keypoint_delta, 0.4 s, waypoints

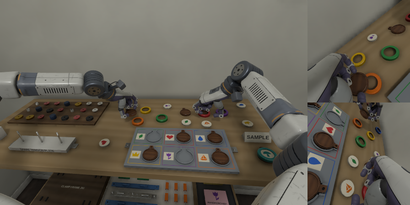R 195 411 563, 4 99 10, -90 -1 43, 26, tips 16 19 107, 16 75 107, 7 43 74, -10 40 66, -21 39 60. L -127 411 612, 23 97 -11, -43 0 -90, 28, tips 16 -18 107, 16 -78 108, 6 -44 67, -10 -42 59, -22 -41 54. Base. Camera 458, -4 51 86, 100 7 0

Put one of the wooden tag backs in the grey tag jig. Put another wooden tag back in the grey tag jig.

R500501500496499502504500498t500500500i500500500m500500500r500500500l500500500 L566501440478500500489500454t500496499i500504499m500500500r500500500l500500500
